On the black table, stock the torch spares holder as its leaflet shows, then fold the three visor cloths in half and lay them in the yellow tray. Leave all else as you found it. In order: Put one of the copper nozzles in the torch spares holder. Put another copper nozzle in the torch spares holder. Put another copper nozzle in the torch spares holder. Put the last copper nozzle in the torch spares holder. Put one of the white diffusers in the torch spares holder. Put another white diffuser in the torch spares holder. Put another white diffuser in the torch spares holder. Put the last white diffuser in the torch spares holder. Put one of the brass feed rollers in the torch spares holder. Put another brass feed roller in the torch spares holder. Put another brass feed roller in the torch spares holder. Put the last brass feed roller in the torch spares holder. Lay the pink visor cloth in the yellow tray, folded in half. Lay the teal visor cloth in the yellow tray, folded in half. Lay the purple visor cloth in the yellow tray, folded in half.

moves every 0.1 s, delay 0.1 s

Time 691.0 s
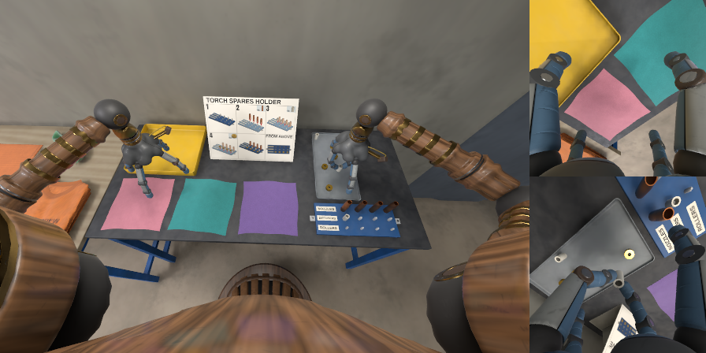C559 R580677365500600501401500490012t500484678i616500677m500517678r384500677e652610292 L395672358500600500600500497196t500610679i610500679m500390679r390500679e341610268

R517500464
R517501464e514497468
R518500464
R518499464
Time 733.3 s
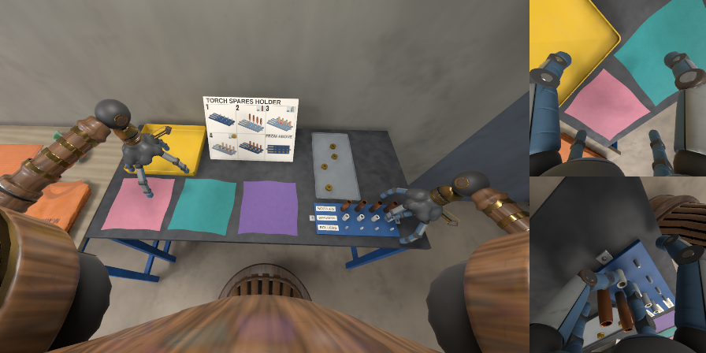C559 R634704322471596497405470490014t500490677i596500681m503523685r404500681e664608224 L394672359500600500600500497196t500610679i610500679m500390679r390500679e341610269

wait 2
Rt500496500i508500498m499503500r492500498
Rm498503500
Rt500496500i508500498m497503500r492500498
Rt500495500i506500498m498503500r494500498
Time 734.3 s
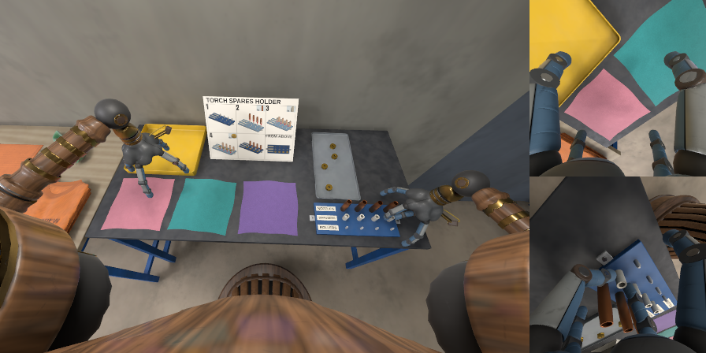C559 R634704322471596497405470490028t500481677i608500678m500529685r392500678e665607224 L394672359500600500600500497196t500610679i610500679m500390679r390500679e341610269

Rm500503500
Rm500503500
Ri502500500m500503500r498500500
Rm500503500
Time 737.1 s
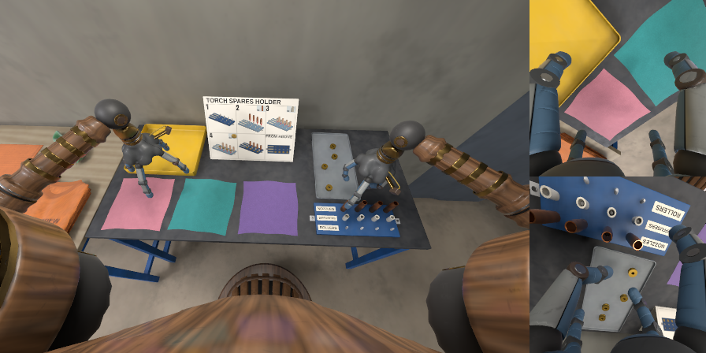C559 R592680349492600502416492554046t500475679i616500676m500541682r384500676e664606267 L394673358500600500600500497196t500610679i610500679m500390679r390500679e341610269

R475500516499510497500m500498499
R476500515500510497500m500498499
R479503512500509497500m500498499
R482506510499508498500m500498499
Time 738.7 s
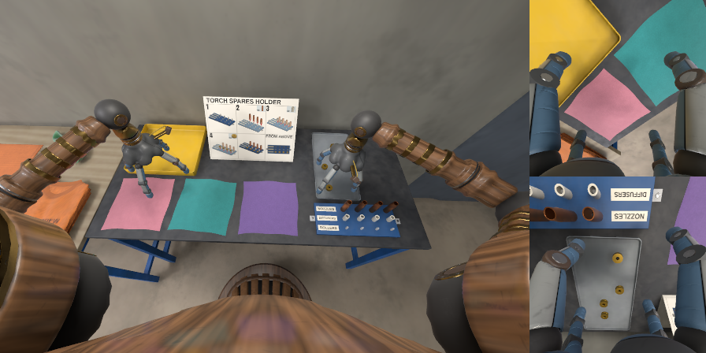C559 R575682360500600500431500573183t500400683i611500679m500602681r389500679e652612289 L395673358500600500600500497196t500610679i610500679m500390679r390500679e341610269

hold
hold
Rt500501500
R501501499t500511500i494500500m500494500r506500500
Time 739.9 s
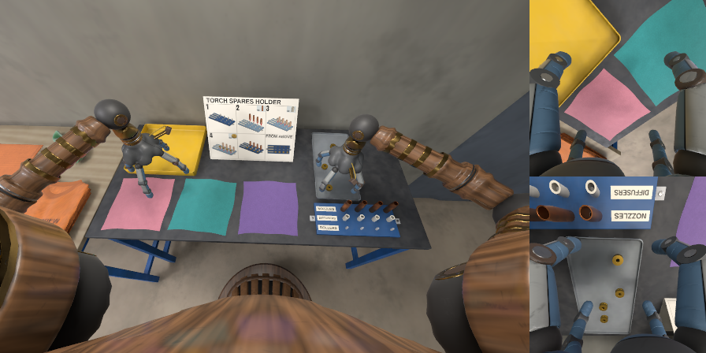C559 R575687360500600500431500572156t500409679i586500679m500585679r414500679e652613289 L395673358500600500600500497196t500610679i610500679m500390679r390500679e341610269

R500507499t500509500i488500500m500488500r511500500
R500507499t500509500i488500500m500488500r512500500
R501508499t500509500i488500500m500488500r512500500
R501508499t500509500i488500500m500488500r512500500
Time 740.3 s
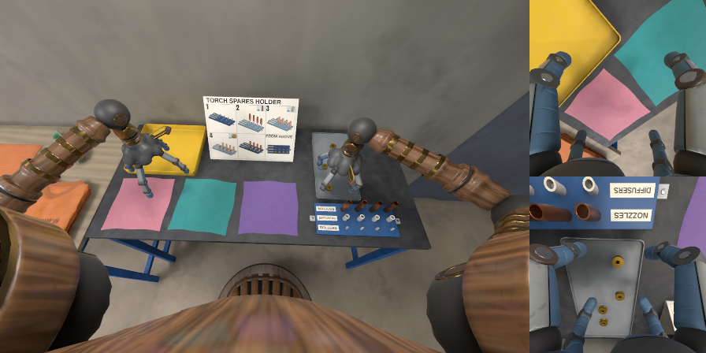C559 R575690360500600500431500572131t500420679i571500679m500571679r428500679e651615289 L395672358500600500600500497196t500610679i610500679m500390679r390500679e341610269

R500507499t500509500i488500500m500488500r512500500
R500507499t500511500i488500500m500488500r512500500
R500508499t500512500i488500500m500488500r512500500
R501508499t500512500i487500500m500488500r513500500
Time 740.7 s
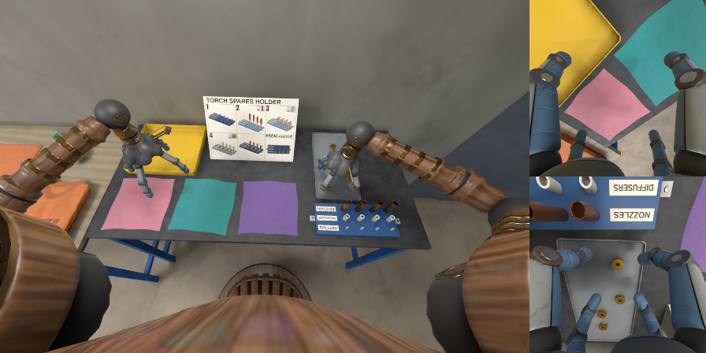C559 R575693360500600500431500572105t500432679i557500679m500556679r442500679e651616288 L395672358500600500600500497196t500610679i610500679m500390679r390500679e341610269

R501508498t500512500i487500500m500488500r513500500
R500508498t500513500i487500500m500487500r513500500
R500507499t500513500i487500500m500487500r513500500
R500507500t500513500i494500500m500494500r506500500
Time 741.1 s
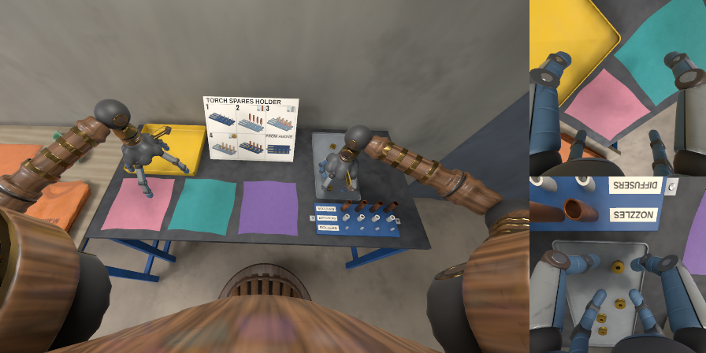C559 R576697360500600500431500573075t500447679i542500679m500542679r457500679e650618287 L395672358500600500600500497196t500610679i610500679m500390679r390500679e341610269

R500507499t500513500i494500500m500495500r506500500
R501507499t500503499i497500499m500497499r503500499
R501506499t500503498i491500497m500491497r510500497
R500506499t500503500i499500500m500499500r502500500
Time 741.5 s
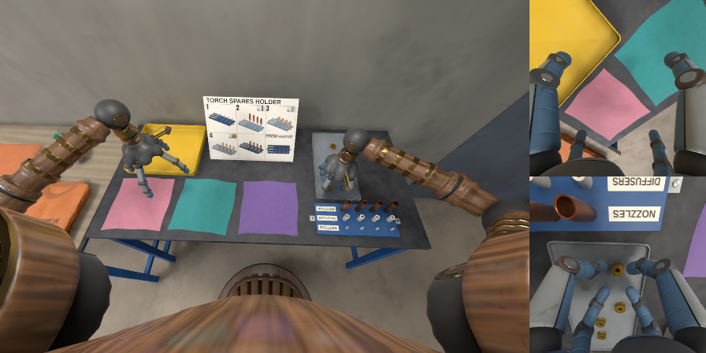C559 R576701360500600500431500572052t500462679i534500679m500534679r465500679e649620287 L395672358500600500600500497196t500610679i610500679m500390679r390500679e342610269

R500506499
R500505499t500503501i503500501r497500501
R501504499t500502499i498500499m500498499r502500499
R501503499t500502500i501500500m500501500r499500500
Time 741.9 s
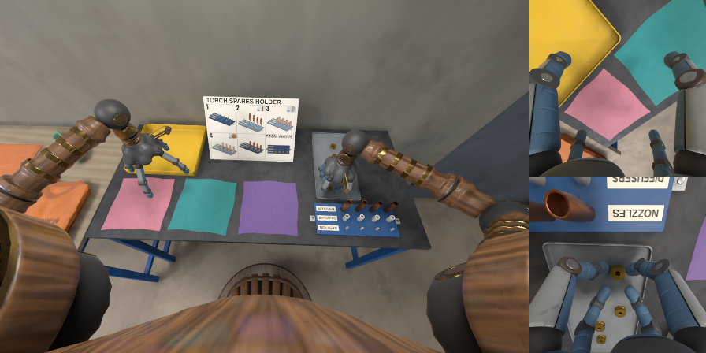C559 R575703360500600500431500572047t500465679i532500679m500532679r468500679e649621287 L395672358500600500600500497196t500610679i610500679m500390679r390500679e342610269

hold
hold
hold
R500503499
R500506499e499500503
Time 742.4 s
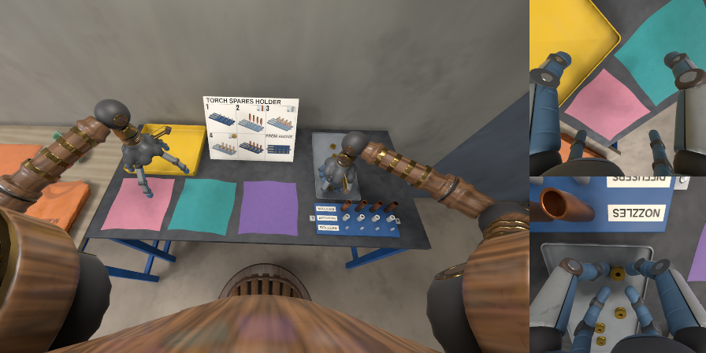C559 R576704360500600500431500572046t500467679i533500679m500533679r467500679e649621286 L395672358500600500600500497196t500610679i610500679m500390679r390500679e342610269

R501508499
R501508499
R500508499
R500506499
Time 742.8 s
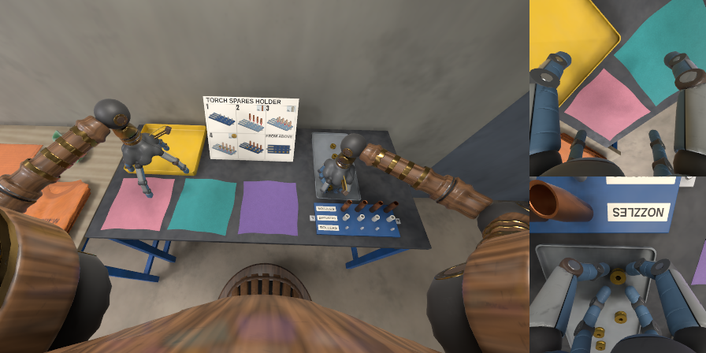C559 R576708360500600500431500573046t500467679i533500679m500533679r467500679e648622287 L395672358500600500600500497196t500610679i610500679m500390679r390500679e341610269

R500503499
hold
hold
Rt500505500i496500500m500495500r505500500
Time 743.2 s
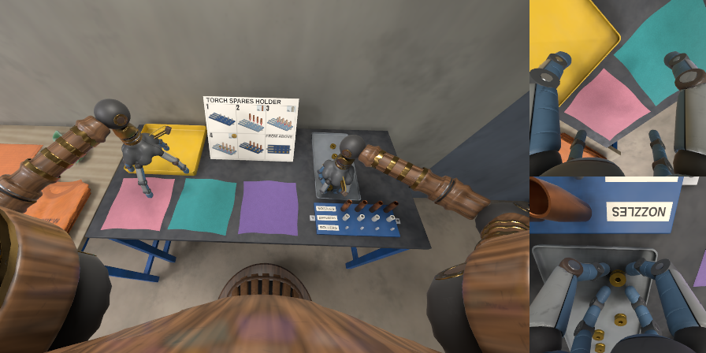C559 R576709361500600500431500572046t500467679i533500679m500533679r467500679e648622287 L395672358500600500600500497196t500610679i610500679m500390679r390500679e342610269

R501501499
Rt500505500i495500500r505500500
Rt500505500i495500500m500495500r505500500
Rt500505500i496500500m500495500r505500500
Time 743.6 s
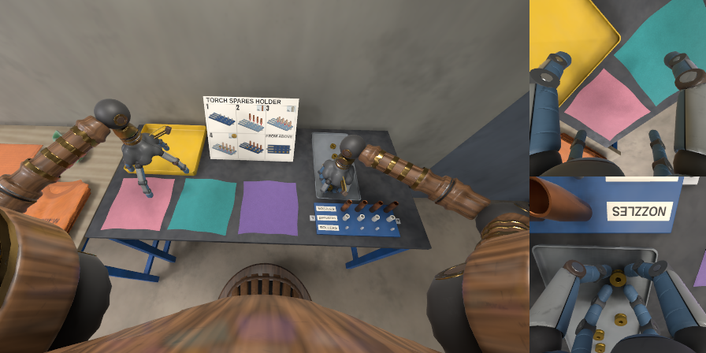C559 R576709360500600500431500572036t500472679i528500679m500528679r472500679e648622287 L395672358500600500600500497196t500610679i610500679m500390679r390500679e342610269

Rt500505500i495500500m500495500r505500500
Rt500505500i495500500m500495500r505500500
R500501499t500501500i498500500m500495500r505500500
R500501499t500499500i501500500m500500499r505500500
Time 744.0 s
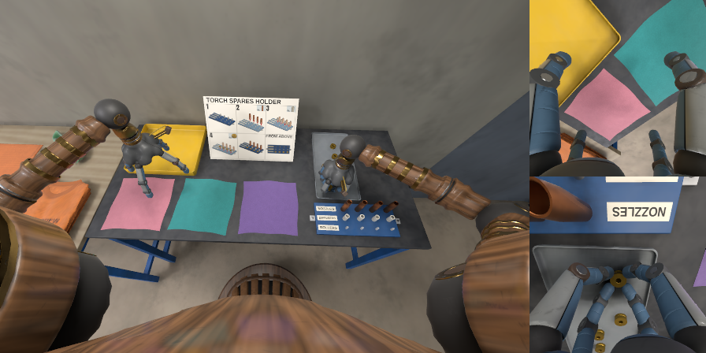C559 R576709360500600500431500572027t500477679i524500679m500524679r478500679e648622287 L395672358500600500600500497196t500610679i610500679m500390679r390500679e342610269

Rt500502499i498500499m500498499r501500499
Rt500507498i492500497m500493497r506500497
Rt500510496i486500494m500487494r510500494
Rt500512494i483500492m500484492r514500492
Rt500511494i484499492r514500492
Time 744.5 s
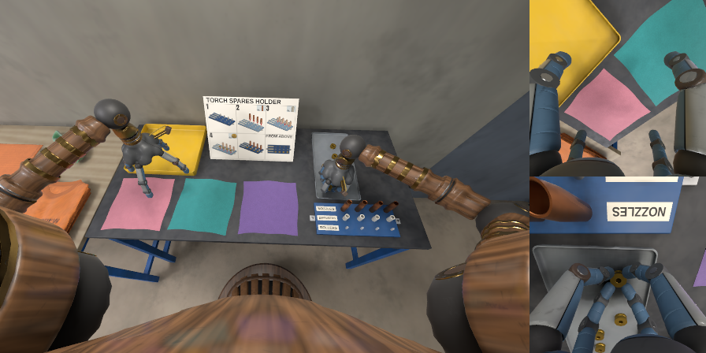C559 R576709360500600500431500572025t500478679i524500679m500523679r480500679e648622287 L395672358500600500600500497196t500610679i610500679m500390679r390500679e342610269

R500500499
R500497499r513500493
R500493499
R501490499
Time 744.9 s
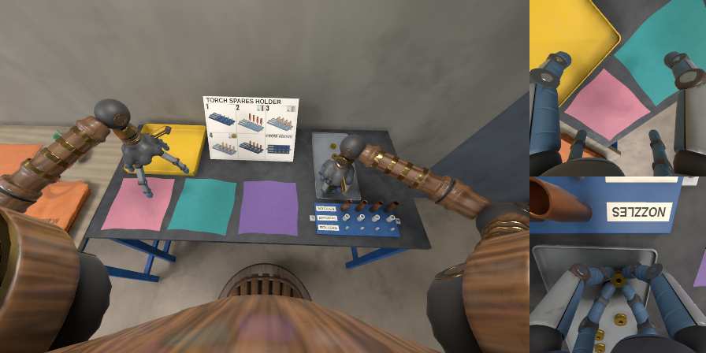C559 R575708360500600500431500572024t500479679i523500679m500522679r480500678e648622286 L395672358500600500600500497196t500610679i610500679m500390679r390500679e341610269

R500489499
R500490499
R501491499m502484492
R501494499
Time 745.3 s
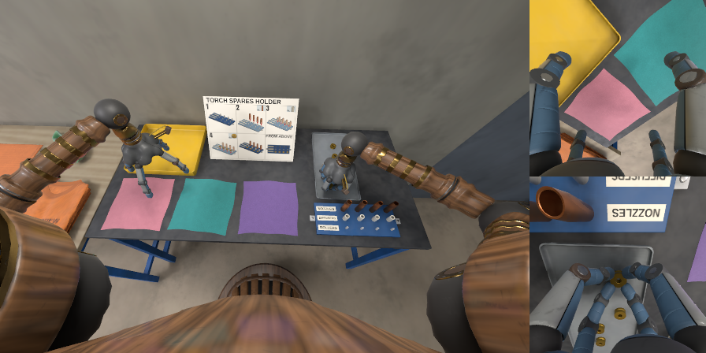C559 R575704360500600500431500572024t500479679i523500679m500522679r480500678e649620287 L395672358500600500600500497196t500610679i610500679m500390679r390500679e341610269

hold
hold
R500492499
R500483499
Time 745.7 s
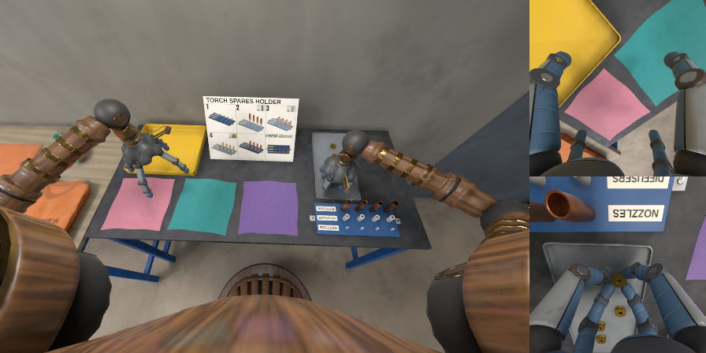C559 R575703360500600500431500573024t500479679i523500679m500522679r480500678e649620287 L395672358500600500600500497196t500610679i610500679m500390679r390500679e341610269

R501478499
R501477498
R501476496e505487504
R501475493
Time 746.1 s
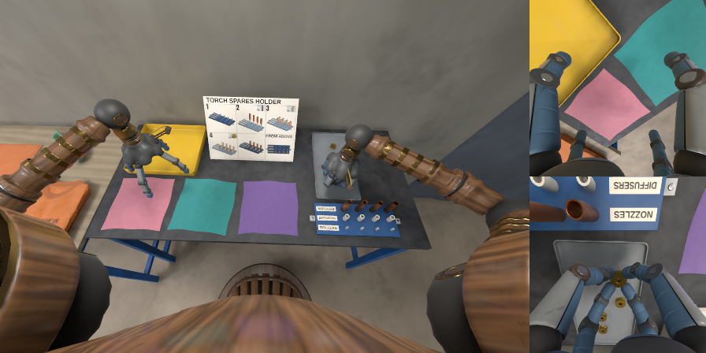C559 R576694360500600500431500573024t500479679i523500679m500522679r480500678e651617287 L395672358500600500600500497196t500610679i610500679m500390679r390500679e341610269

R503476487
R504480480
R506486474
R507493470
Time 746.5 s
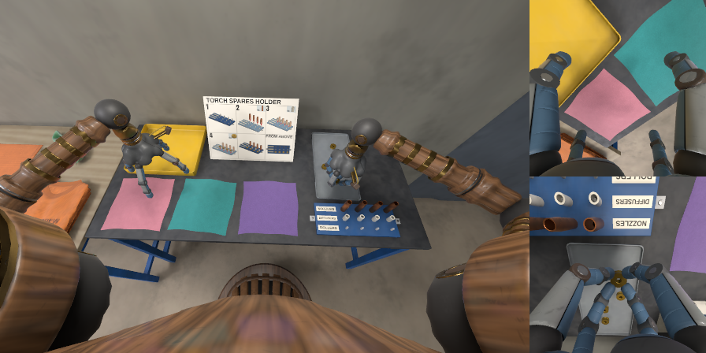C559 R577685355500600501431500573024t500479679i523500679m500522679r480500678e654613284 L395673358500600500600500497196t500610679i610500679m500390679r390500679e342610268

R507497469m502485492r512501494
R507499468
R507500467
R507500467
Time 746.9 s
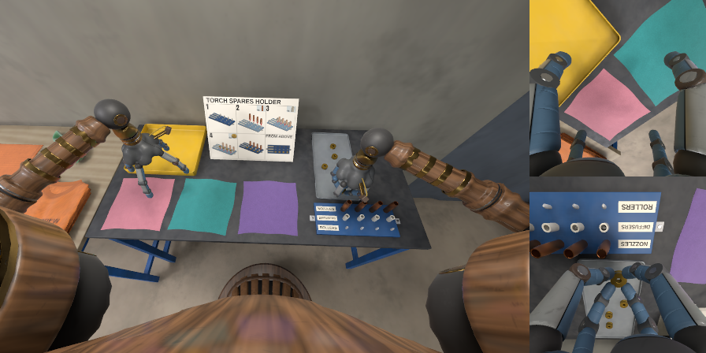C559 R579683342500600501431499572024t500479679i523500679m500522679r480500678e659613274 L394672358500600500600500497196t500610679i610500679m500390679r390500679e341610269

R507499467
R507499467e508494475
R507500468
R507502469
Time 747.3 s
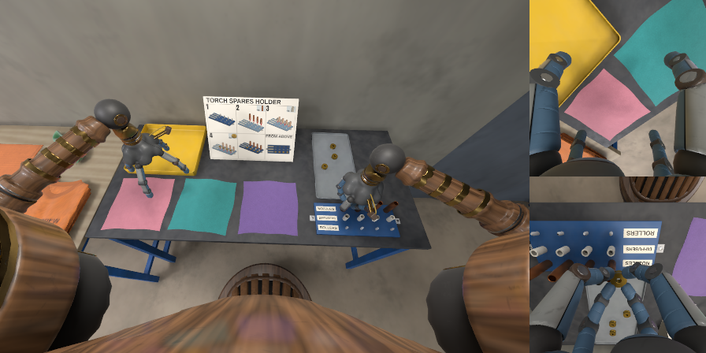C559 R582683328500600501431499572024t500479679i523500679m500522679r480500678e663611261 L394672358500600500600500497196t500610679i610500679m500390679r390500679e341610269

R506507471
R505512474
R504517480
R503521487
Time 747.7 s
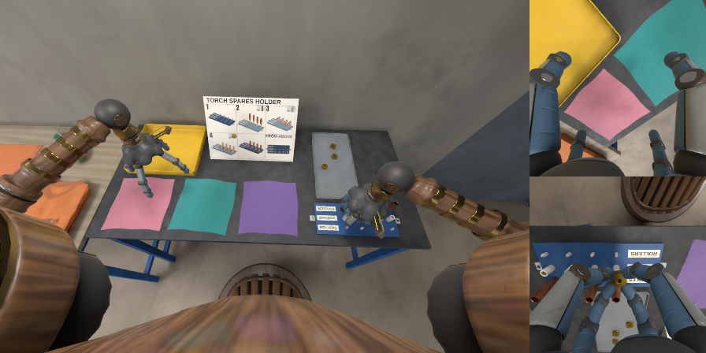C559 R585686316500600501431500573024t500479679i523500679m500522679r480500678e665610248 L394672358500600500600500497196t500610679i610500679m500390679r390500679e341610269

R502523493
R501522497
R500520499
R500517499
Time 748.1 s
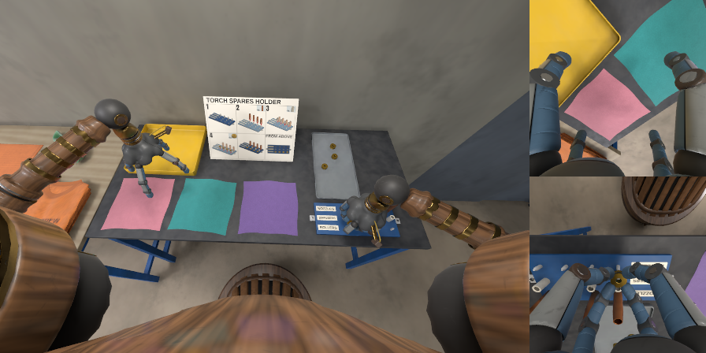C559 R586697312500600500431500573024t500479679i523500679m500522679r480500678e663614244 L394672359500600500600500497196t500610679i610500679m500390679r390500679e341610269

R500510499
hold
hold
hold
